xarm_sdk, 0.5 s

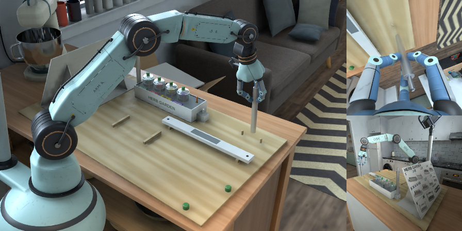R 573 -344 188, 18 -20 -96, 64 -72 27, 14, tips 0 -16 146, 13 7 146, -13 7 146. Base. Camera -557 -840 889, 67 51 -54, 60 -80 0
arm.set_servo_cartesian([572.8, -344.1, 187.5, 164.5, -0.4, 41.4])
arm.set_gripper_position(85)
arm.move_thumb(0.0, -15.6, 145.9)
arm.move_index(13.0, 7.2, 146.0)
arm.move_middle(-13.0, 7.3, 146.3)
base.move(0.0, 0.0, 0.0)

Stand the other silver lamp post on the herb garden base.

arm.set_servo_cartesian([571.4, -232.5, 206.0, 165.7, -0.5, 41.4])
arm.set_gripper_position(2)
arm.move_thumb(0.0, -0.8, 138.0)
arm.move_index(-6.0, -3.8, 133.5)
arm.move_middle(5.9, -4.0, 133.6)
base.move(-0.1, 0.1, 0.0)
